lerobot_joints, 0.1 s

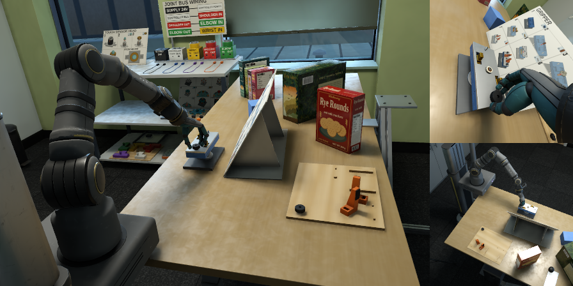R joints -21 35 -26 97 -25 28 67, 572 -61 96, -1 0 -100, 71 -70 -1, 29, tips 11 18 104, 20 60 105, 5 60 105. Torso joints 469. Base. Camera -431 -480 586, 86 30 -41, 29 -95 -9
{"j1.pos": -21.2, "j2.pos": 34.7, "j3.pos": -26.1, "j4.pos": 96.9, "j5.pos": -25.1, "j6.pos": 28.0, "j7.pos": 67.1, "grip.pos": 36, "thumb_x.pos": 11.4, "thumb_y.pos": 18.4, "thumb_z.pos": 104.2, "index_x.pos": 20.2, "index_y.pos": 60.2, "index_z.pos": 105.4, "middle_x.pos": 4.6, "middle_y.pos": 59.9, "middle_z.pos": 105.2, "t1.pos": 469.1, "forward.pos": 0.0, "left.pos": 0.0, "turn_left.pos": 0.0}

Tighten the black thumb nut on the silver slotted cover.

{"j1.pos": 9.2, "j2.pos": 28.3, "j3.pos": 2.4, "j4.pos": 102.4, "j5.pos": -20.7, "j6.pos": 13.6, "j7.pos": 24.9, "grip.pos": 37, "thumb_x.pos": 11.3, "thumb_y.pos": 18.0, "thumb_z.pos": 104.2, "index_x.pos": 20.2, "index_y.pos": 60.6, "index_z.pos": 105.4, "middle_x.pos": 5.6, "middle_y.pos": 60.9, "middle_z.pos": 105.2, "t1.pos": 469.0, "forward.pos": -0.1, "left.pos": 0.1, "turn_left.pos": 0.0}
